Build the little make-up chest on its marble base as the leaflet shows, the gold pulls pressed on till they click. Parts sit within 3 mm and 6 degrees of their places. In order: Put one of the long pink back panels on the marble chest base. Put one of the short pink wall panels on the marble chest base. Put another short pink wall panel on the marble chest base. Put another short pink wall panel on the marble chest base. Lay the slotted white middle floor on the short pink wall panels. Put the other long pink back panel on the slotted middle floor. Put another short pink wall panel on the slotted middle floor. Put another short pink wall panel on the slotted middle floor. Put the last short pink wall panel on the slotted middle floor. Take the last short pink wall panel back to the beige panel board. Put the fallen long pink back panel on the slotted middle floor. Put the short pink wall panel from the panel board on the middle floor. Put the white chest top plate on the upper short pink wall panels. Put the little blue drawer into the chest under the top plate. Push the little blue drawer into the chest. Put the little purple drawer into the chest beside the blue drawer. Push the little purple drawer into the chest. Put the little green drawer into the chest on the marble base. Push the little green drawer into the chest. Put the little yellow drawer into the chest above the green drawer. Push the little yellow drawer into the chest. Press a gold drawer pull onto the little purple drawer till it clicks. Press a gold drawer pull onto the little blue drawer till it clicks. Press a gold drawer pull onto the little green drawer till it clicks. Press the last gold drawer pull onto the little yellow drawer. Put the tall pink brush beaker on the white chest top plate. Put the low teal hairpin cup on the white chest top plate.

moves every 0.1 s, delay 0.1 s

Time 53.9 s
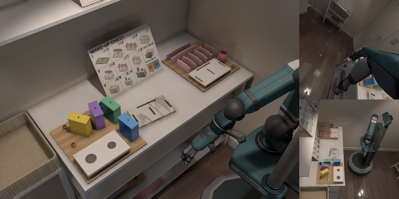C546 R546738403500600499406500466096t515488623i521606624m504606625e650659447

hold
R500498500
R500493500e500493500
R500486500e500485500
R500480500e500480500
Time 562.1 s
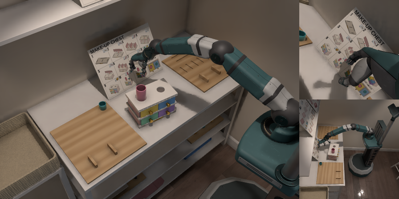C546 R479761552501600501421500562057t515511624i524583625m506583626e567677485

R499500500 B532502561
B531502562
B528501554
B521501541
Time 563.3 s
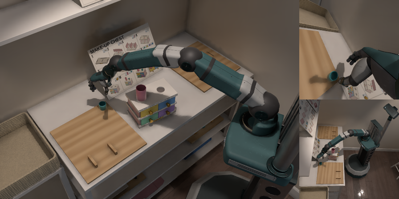C546 R434761516501600501408500539057t515511624i524583625m506583626e538677474

R500508500
R500517501
R500527501
R500532501
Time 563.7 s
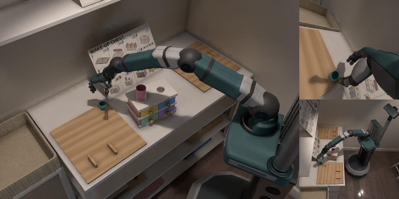C546 R434765516501600501408500539057t515511624i524583625m506583626e537679475

R499526501
R500516501
R501507500
R501502500
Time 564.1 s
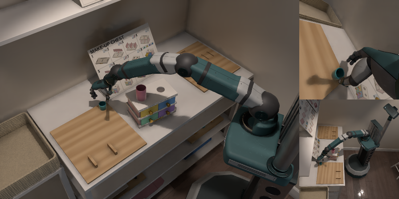C546 R434776516501600501408500539057t515511624i524583625m506583626e535686476

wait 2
R500500500
R500501500
R500508500
R500515500
R499521500
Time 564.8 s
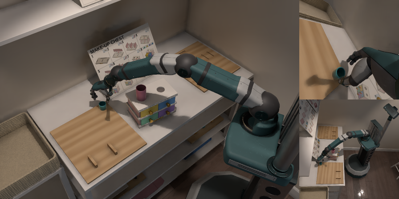C546 R434778516501600501408500539057t515511624i524583625m506583626e535687476

R499523500
R500520500
R501514500
R500507501
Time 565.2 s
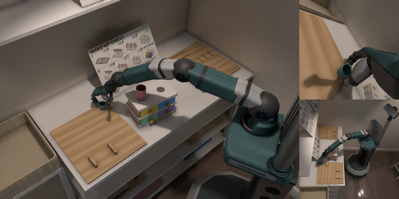C546 R434787516501600501408500539057t515511624i524583625m506583626e533693476

hold
R500500500
hold
Rt500506500i500495500m500495500
hold
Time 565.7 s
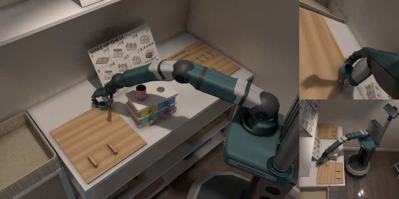C546 R434789516501600501408500539057t515511624i524583625m506583626e533695477

Ri500495500m500495500
Rt500504500i500495500m500494500
Rt500504500i500495500m500494500
Ri500495500m500494500
